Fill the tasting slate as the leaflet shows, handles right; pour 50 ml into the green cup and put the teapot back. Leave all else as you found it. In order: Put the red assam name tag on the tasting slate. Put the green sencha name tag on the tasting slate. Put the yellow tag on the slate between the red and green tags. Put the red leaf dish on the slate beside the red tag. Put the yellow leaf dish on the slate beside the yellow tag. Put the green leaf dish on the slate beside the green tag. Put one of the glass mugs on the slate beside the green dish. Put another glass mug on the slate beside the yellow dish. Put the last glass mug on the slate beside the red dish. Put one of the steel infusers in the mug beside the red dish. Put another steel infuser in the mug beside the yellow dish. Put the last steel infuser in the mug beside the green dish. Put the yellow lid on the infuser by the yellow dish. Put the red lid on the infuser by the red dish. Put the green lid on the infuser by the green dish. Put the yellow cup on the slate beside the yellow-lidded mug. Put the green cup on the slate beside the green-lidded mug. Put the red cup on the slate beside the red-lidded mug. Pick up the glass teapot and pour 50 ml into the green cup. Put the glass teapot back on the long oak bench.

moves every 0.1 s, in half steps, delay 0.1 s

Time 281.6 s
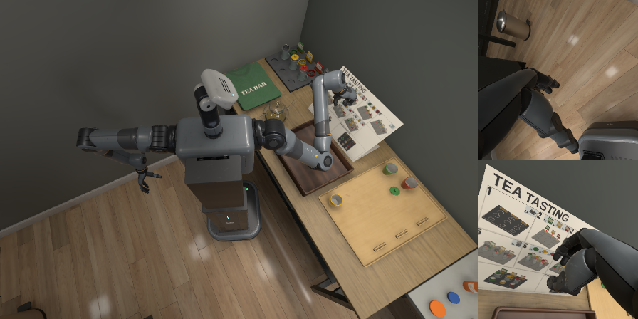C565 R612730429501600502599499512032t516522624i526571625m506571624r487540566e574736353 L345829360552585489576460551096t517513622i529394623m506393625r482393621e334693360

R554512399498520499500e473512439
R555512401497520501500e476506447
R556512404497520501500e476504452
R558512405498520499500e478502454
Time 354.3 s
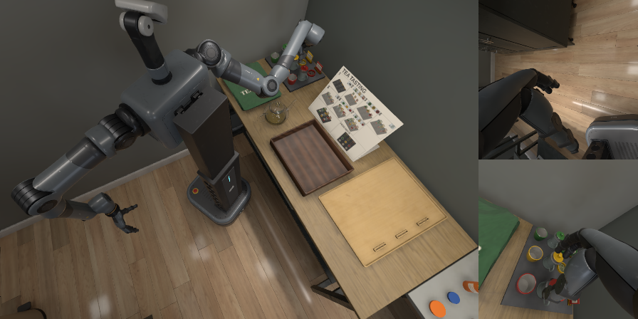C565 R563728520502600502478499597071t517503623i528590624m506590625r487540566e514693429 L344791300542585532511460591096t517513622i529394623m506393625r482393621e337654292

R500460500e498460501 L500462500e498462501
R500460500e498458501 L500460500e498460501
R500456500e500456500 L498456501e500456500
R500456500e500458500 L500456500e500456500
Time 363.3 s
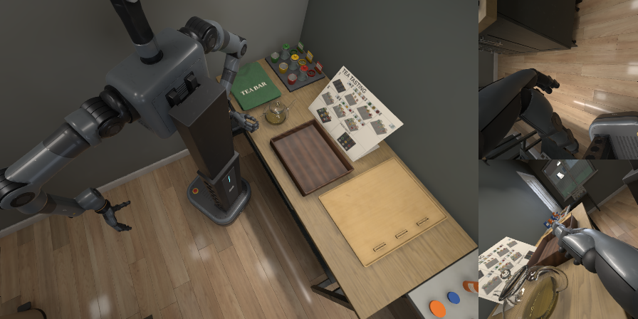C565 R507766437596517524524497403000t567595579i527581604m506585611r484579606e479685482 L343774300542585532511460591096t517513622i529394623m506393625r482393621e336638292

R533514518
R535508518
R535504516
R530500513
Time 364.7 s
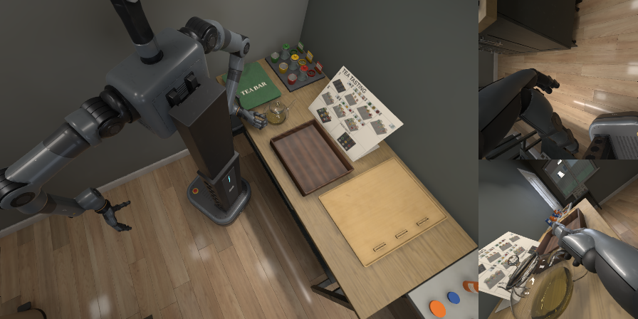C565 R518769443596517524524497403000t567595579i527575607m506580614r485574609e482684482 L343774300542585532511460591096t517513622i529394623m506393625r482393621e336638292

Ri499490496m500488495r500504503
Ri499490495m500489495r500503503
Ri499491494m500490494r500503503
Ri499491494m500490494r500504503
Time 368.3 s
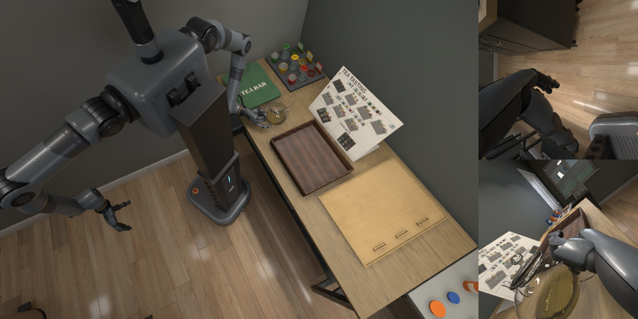C565 R521769444596517523524497403000t551583582i525543561m506540565r483600621e483682482 L344774300542585532511460591096t517513622i529394623m506393625r482393621e336638292

Rt496499502i500500507
Rt497499502
Rt496500502i500499504
Rt496500502i500498500
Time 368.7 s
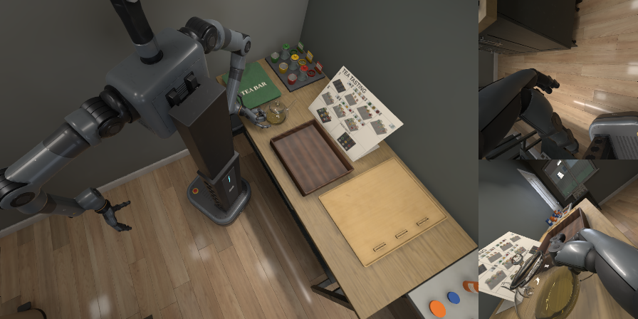C565 R521768444596517523524497403000t547582584i525543568m506540565r483600621e483682482 L343774300542585532511460591096t517513622i529394623m506393625r482393621e336638292

Rt496501501i500498496
R505496503t495502500i500500493
R505486503499498498500t494504499i500500493
R507476502501498496500
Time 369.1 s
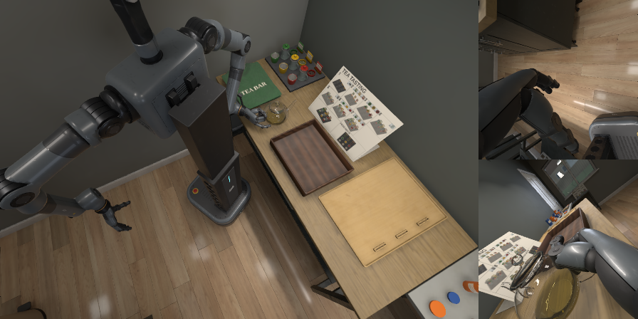C565 R521767444596517523524497403000t547580588i525541566m506540565r483600621e484681483 L343774300542585532511460591096t517513622i529394623m506393625r482393621e336638292

R504468501
R504460501503500495500i500501499
R504458499503500495500i500502499
R506460500504498492500i500503500
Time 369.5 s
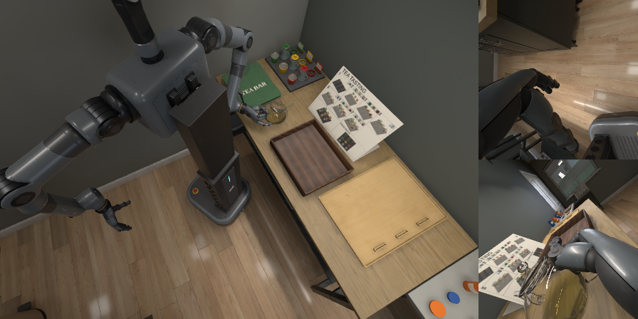C565 R522761445596514524524497403000t549577593i525541564m506540565r483601621e486676486 L344774300542585532511460591096t517513622i529394623m506393625r482393621e336638292

R507462502504498492500i500504501
R507466502i500503503m500499500r500498500
R504472501503500495500i500502504r500497501
R502480499
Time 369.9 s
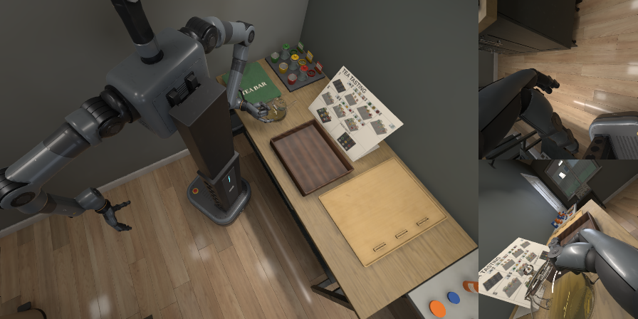C565 R524753445596511525525498403000t549576594i525543563m506540564r483601621e488671488 L344774300542585532511460591096t517513622i529394623m506393625r482393621e336638292

hold
Ri500499501m500501500r500498500
R500498500501500497500
Ri500499501m500501501r500497500
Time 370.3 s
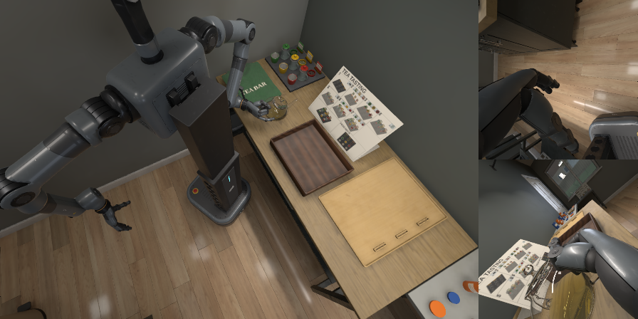C565 R524752445596510525525498403000t550576594i525541564m506540564r483601621e488671488 L344774300542585532511460591096t517513622i529394623m506393625r482393621e336638292

R504502499501500496500i500500502
R509508497502498493500i500501502m500500501
R516514497502498493500i500503503m500499500
R518518498501498491500
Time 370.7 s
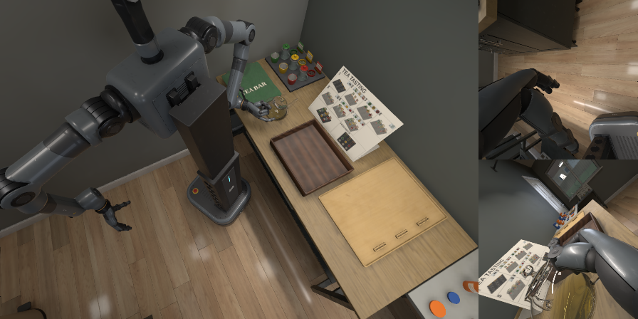C565 R525753445596507526526498403000t550576594i525541564m506541565r483600621e488674486 L344774300542585532511460591096t517513622i529394623m506393625r482393621e336638292

R518520498501496491500
R514518497502498493500
R508518497501498496500
R501518497
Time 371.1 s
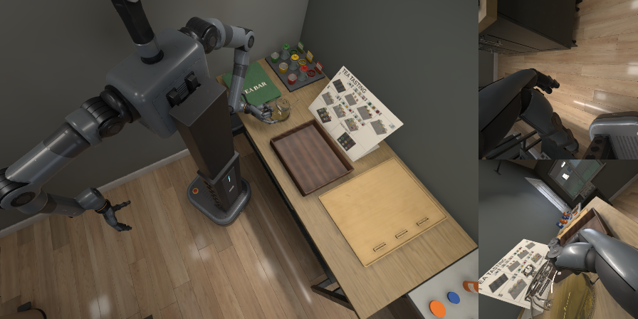C565 R529758445596503527527497404000t550576594i525542564m506540565r483601621e487679483 L344774300542585532511460591096t517513622i529394623m506393625r482393621e336638292

R495516497
R491512499
R487510500
R487508500
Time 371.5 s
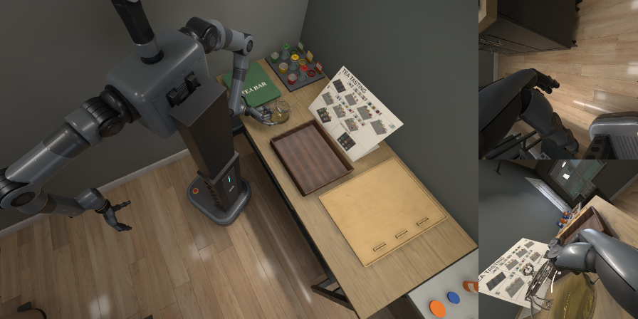C565 R528761444596503528528496404000t550576594i525542564m506540565r483601621e485682481 L344774300542585532511460591096t517513622i529394623m506393625r482393621e336638292

R485510499i500501500r500500501
R485510499
R485512499r500499501
R485512501r500497501
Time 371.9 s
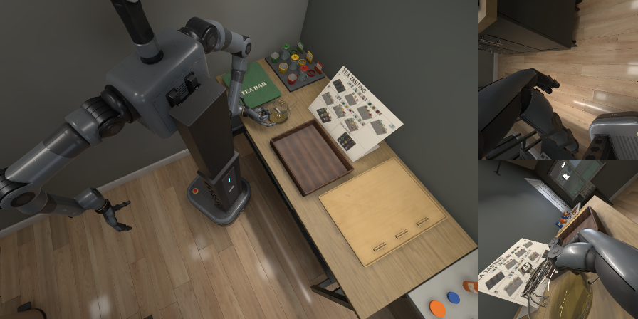C565 R525763444596502528528496404000t549577594i525542564m506540565r482602621e483684480 L344774300542585532511460591096t517513622i529394623m506393625r482393621e336638292

R485512501i500501501r500496500
R487510500r500495500
R489508499501500502500
hold
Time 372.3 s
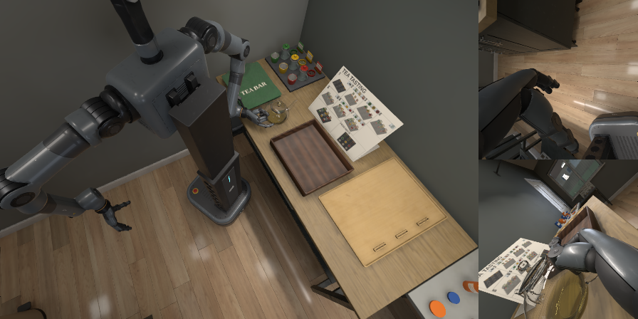C565 R523766444596502528528496404000t549577593i525542565m506540565r483600621e482686479 L343774300542585532511460591096t517513622i529394623m506393625r482393621e336638292

hold
hold
R500488500
R500478500e501484516
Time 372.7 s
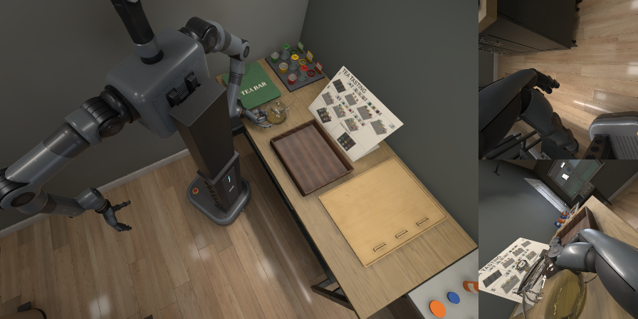C565 R522766444596503527527496404000t549577593i525542565m506540565r483599621e482686479 L344774300542585532511460591096t517513622i529394623m506393625r482393621e336638292

R498472501
R500468500
R500468500i500500499r500503500
R500468500r499506500
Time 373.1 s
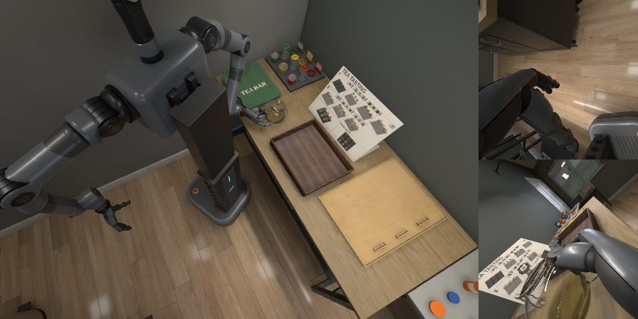C565 R522760444596504528528496404000t549577593i525542565m506540565r483598621e483681483 L344774300542585532511460591096t517513622i529394623m506393625r482393621e336638292

R500468500i500501499r499507499
R500468500r500502499
R500474500i500502500r500498500
R500480500i500502501r500497500
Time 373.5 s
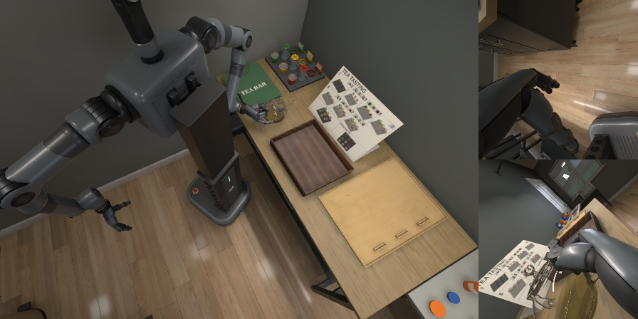C565 R522754444596504528528496404000t550575595i525542563m506540564r482604620e485676486 L344774300542585532511460591096t517513622i529394623m506393625r482393621e336638292

R500488500
R499494498
hold
hold
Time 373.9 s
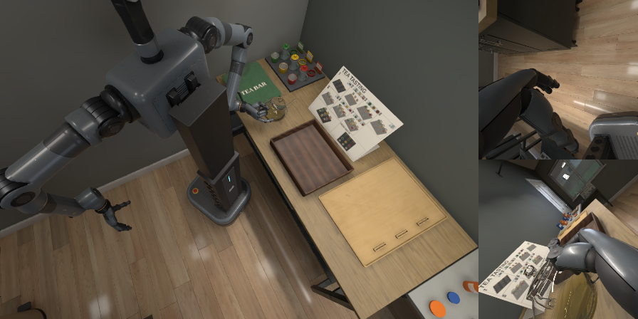C565 R522752444596504528528496404000t550575595i525543563m506540564r482603620e486675487 L344774300542585532511460591096t517513622i529394623m506393625r482393621e336638292

hold
R498498501501500497500
hold
hold
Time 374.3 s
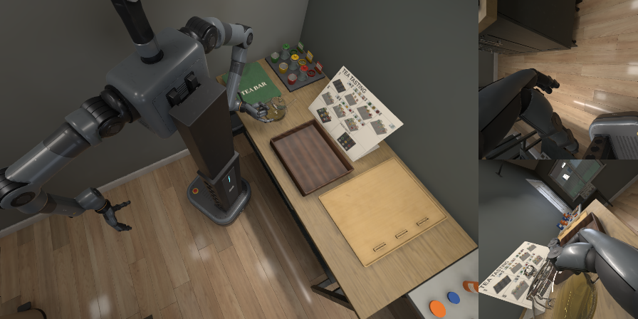C565 R522752444596503528528496404000t550575595i525543563m506540564r482603620e486676486 L344774300542585532511460591096t517513622i529394623m506393625r482393621e336638292

R499498498
hold
hold
hold
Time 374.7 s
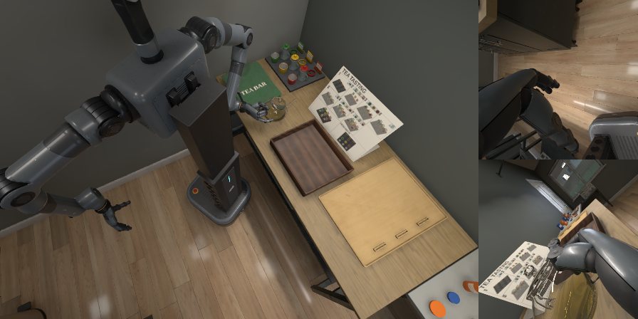C565 R522752444596503528528496404000t550575595i525543563m506540564r482603620e485676486 L344774300542585532511460591096t517513622i529394623m506393625r482393621e336638292

hold
hold
hold
hold
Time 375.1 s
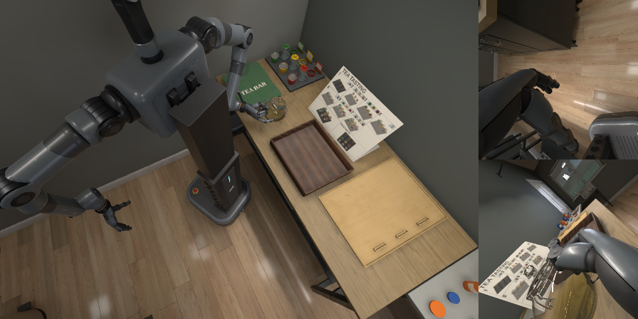C565 R522752444596503528528496404000t550575595i525543563m506540564r482603620e485676486 L344774300542585532511460591096t517513622i529394623m506393625r482393621e336638292

hold
hold
hold
R498494507501498497500
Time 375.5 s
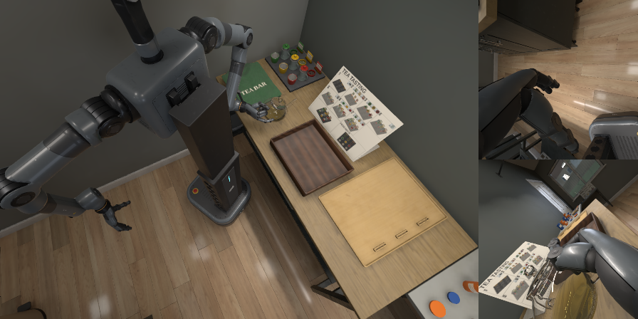C565 R522752444596503528528496404000t550575595i525543563m506540564r482603620e485676486 L344774300542585532511460591096t517513622i529394623m506393625r482393621e336638292

R494490515499496498500
R492488521500492500500
R490486528500488500500
R489482535500486500500
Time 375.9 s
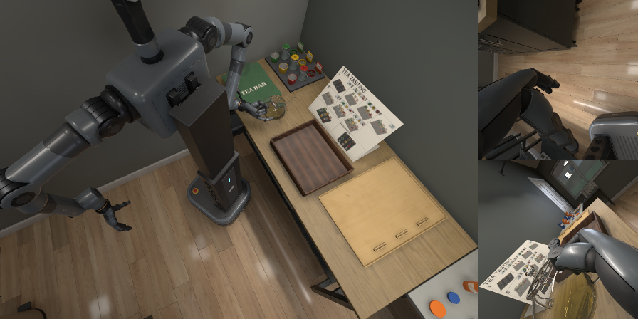C565 R521751448595504532532496405000t550575595i525543563m506540564r482603620e485674488 L344774300542585532511460591096t517513622i529394623m506393625r482393621e336638292

R489480542498484501500
R489480548498482501500
R490480552498482501500
R489482556498482501500
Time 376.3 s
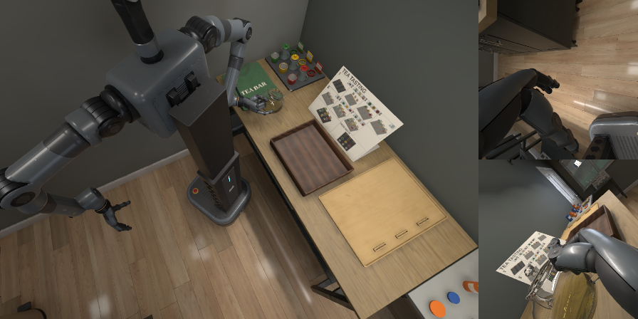C565 R518747458590506543543495410000t550575595i525543563m506540564r482603620e484670491 L344774300542585532511460591096t517513622i529394623m506393625r482393621e336638292

R492484558498480501500
R494486559498480501500
R497486560498482501500
R497490562498482501500
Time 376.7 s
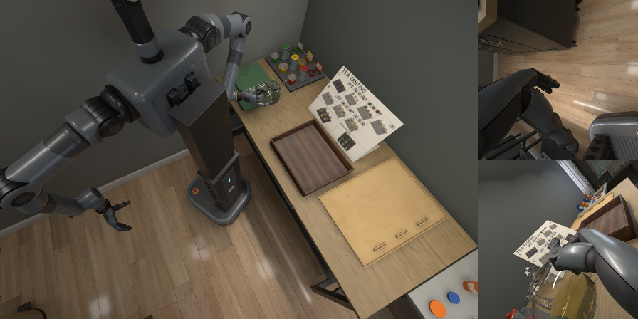C565 R517744471583509555555493417000t550575595i525543563m506540564r482603620e484665494 L344774300542585532511460591096t517513622i529394623m506393625r482393621e336638292

R497492562500482500500
R500494563500482500500
R501496567498484501500
R503498566498484501500
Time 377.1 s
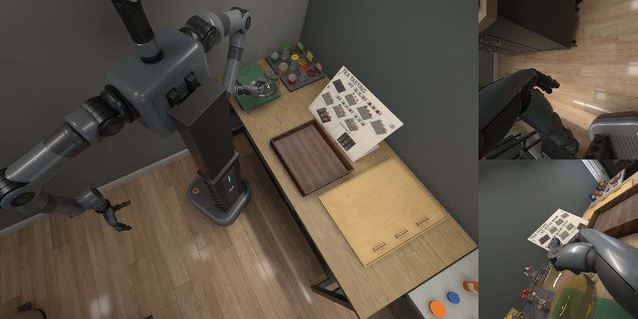C565 R517743485575511565566493425000t550575595i525543563m506540564r482603620e483662496 L344774300542585532511460591096t517513622i529394623m506393625r482393621e336638292

R506500568499484503500
R506502568499484503500
R506502570500484500500
R506502570500484500500
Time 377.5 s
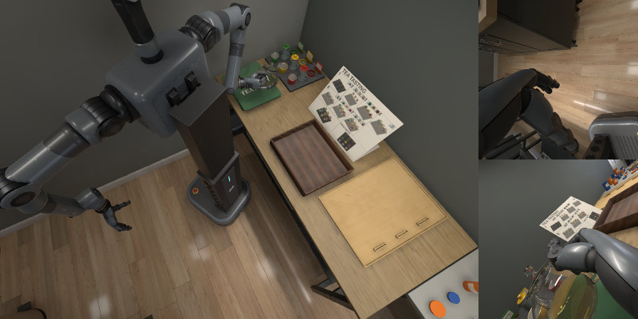C565 R518744500567514573574493433000t550575595i525543563m506540564r482603620e483659497 L344774300542585532511460591096t517513622i529394623m506393625r482393621e336638292

R506502570499484503500
R504500564499486503500
R506500555501488502500
R505500547500490500500
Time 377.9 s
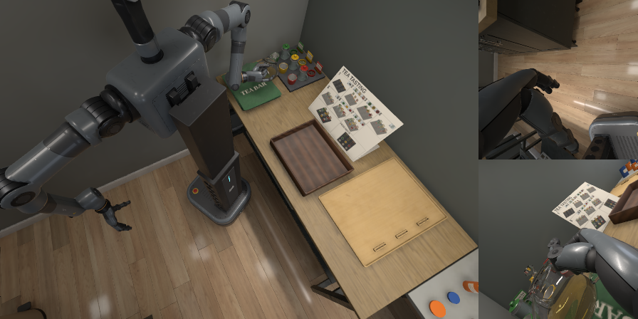C565 R519745515559516579581493441000t550575595i525543563m506540564r482603620e483657498 L344774300542585532511460591096t517513622i529394623m506393625r482393621e336638292

R502500539500490500500
R501498529501492502500
R500498519
R501496508500498500500
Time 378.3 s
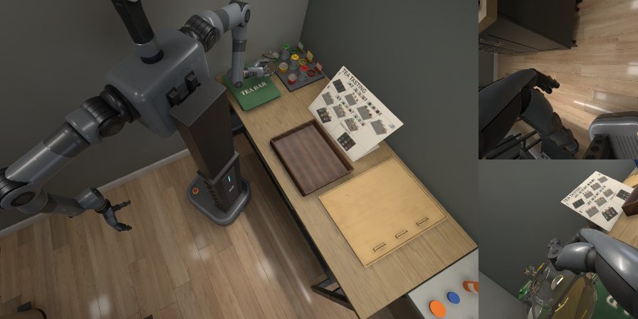C565 R520746524554517583584493446000t550575595i525543563m506540564r482603620e483657498 L344774300542585532511460591096t517513622i529394623m506393625r482393621e336638292

hold
R499496498
hold
hold
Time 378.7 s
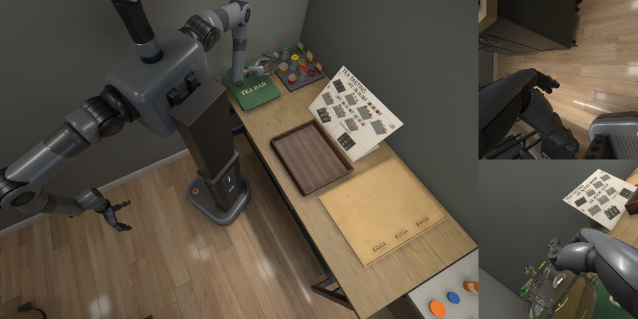C565 R520746524553518583585493447000t550575595i525543563m506540564r482603620e483657498 L344774300542585532511460591096t517513622i529394623m506393625r482393621e336638292

hold
hold
hold
hold
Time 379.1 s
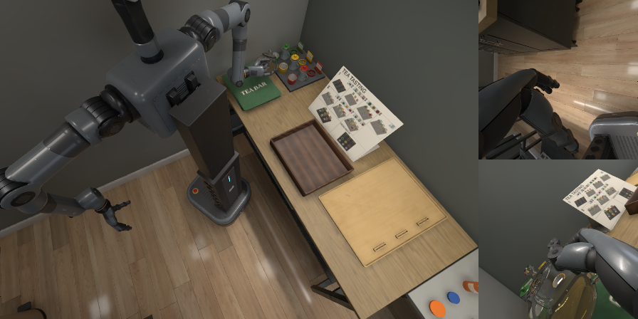C565 R520746524553518583584493447000t550575595i525543563m506540564r482603620e483657498 L344774300542585532511460591096t517513622i529394623m506393625r482393621e336638292

R500496500501500502500
R501496502497500503500
R502494506495500504500
R503494508492500503500
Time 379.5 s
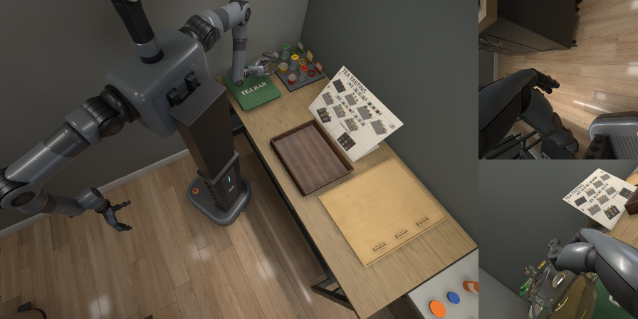C565 R520746525553521582585493447000t550575595i525543563m506540564r482603620e483655499 L344774300542585532511460591096t517513622i529394623m506393625r482393621e336638292

R505494509491500503500
R505494509491500505500
R503494509491500505500
R503494509493500504500
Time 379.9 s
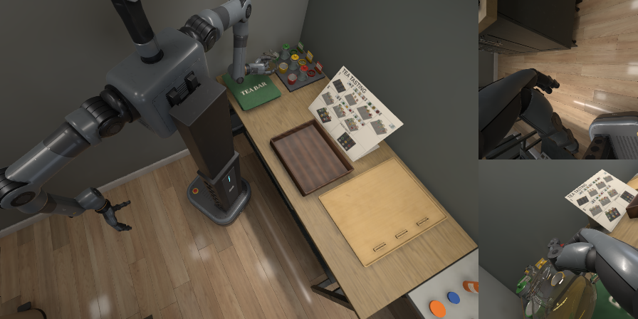C565 R521746527552528581585492448000t550575595i525543563m506540564r482603620e484651499 L344774300542585532511460591096t517513622i529394623m506393625r482393621e336638292

R503492509491500503500
R503488509491500503500
R503484508491500505500
R502482506493500504500
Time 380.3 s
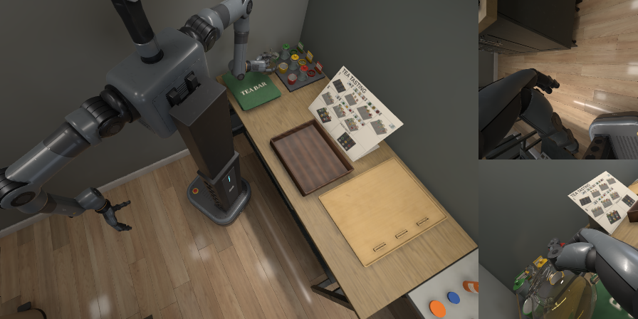C565 R522745529551536578585491448000t550575595i525543563m506540564r482603620e485646499 L344774300542585532511460591096t517513622i529394623m506393625r482393621e336638292

R502480506492500503500
R503480508491500503500
R504482507492500503500
R502486506494500502500
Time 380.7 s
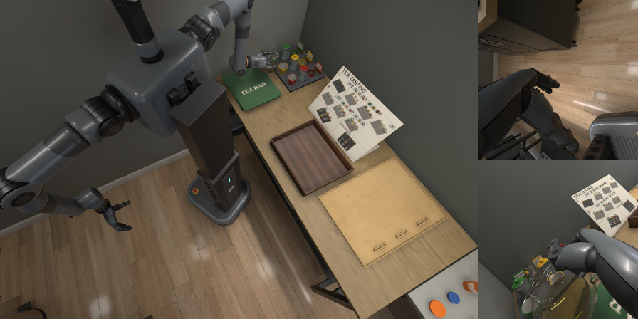C565 R522741531550543575586490449000t550575595i525543563m506540564r482603620e487640499 L344774300542585532511460591096t517513622i529394623m506393625r482393621e336638292

hold
R500494500501500502500i500499502r500496501
Ri500498503r501494502
Ri500498504m500500501r501493502
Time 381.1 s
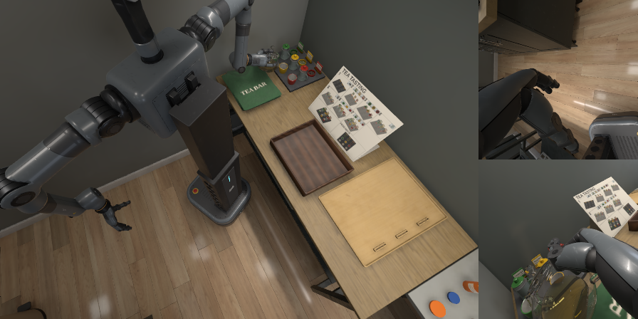C565 R523741532549546574586490450000t550575595i525541564m506540564r482602621e487638499 L344774300542585532511460591096t517513622i529394623m506393625r482393621e336638292

Ri500500504r501493502
Ri500502503m500501501
Ri500505502r500497500
hold
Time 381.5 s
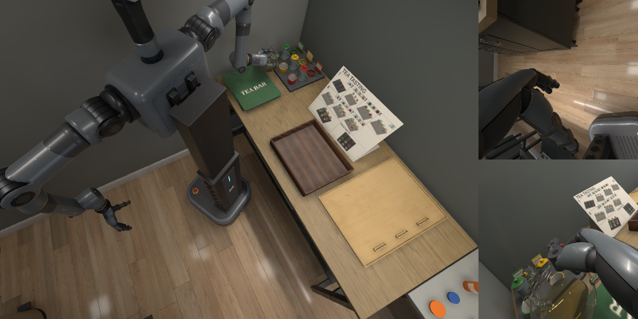C565 R523741532549546574586490450000t550575595i525540565m506541565r483598622e487638499 L344774300542585532511460591096t517513622i529394623m506393625r482393621e336638292

hold
Ri500500501m500499499r500502499
Rm500498499
Ri500499501m500498498r500502499
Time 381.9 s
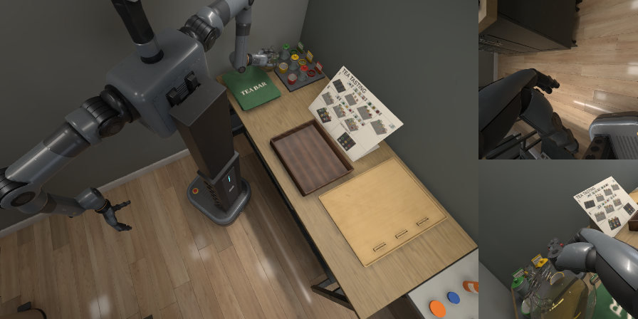C565 R523741532549546574586490450000t550575595i525542564m506541565r483601621e487638499 L344774300542585532511460591096t517513622i529394623m506393625r482393621e336638292

Ri500500502m500498499
Ri500501502m500499500r500499501
Ri500502502m500501501r500497501
hold
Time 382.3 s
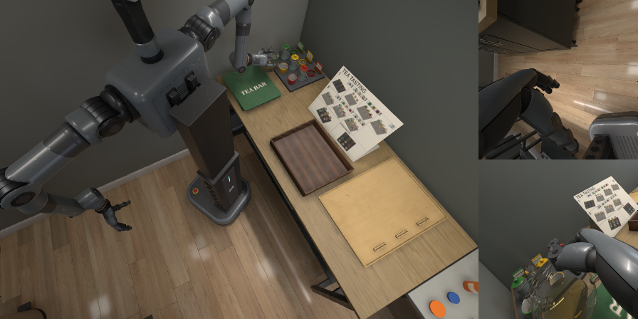C565 R523741532549546574586490450000t550575595i525541564m506539564r482602621e487638499 L344774300542585532511460591096t517513622i529394623m506393625r482393621e336638292

R496500495504500499500
R496504493506500498500
R497510491509500495500
R496512489511500494500
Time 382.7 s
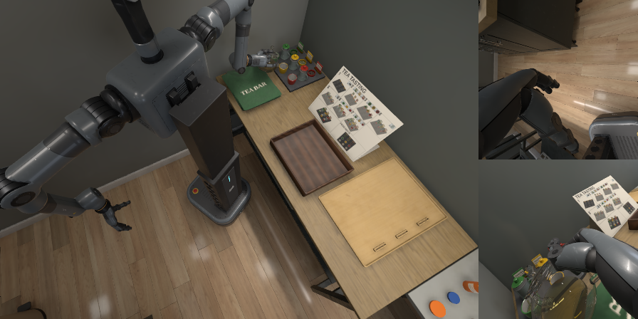C565 R522741531549543575586490449000t550575595i525542564m506540564r483601621e487641499 L344774300542585532511460591096t517513622i529394623m506393625r482393621e336638292

R497510491509500497500
R497504492508500497500
R499500496
hold
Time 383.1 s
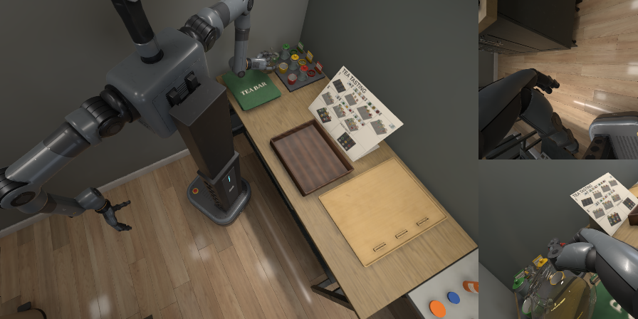C565 R522744530550538577585491449000t550575595i525542564m506540564r483601621e486645499 L344774300542585532511460591096t517513622i529394623m506393625r482393621e336638292

hold
hold
hold
hold
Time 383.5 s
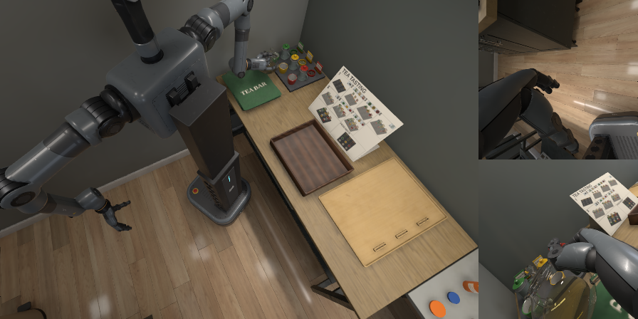C565 R522744530551538577585491449000t550575595i525542564m506540564r483601621e486645499 L344774300542585532511460591096t517513622i529394623m506393625r482393621e336638292

hold
hold
hold
R500494500498500501500
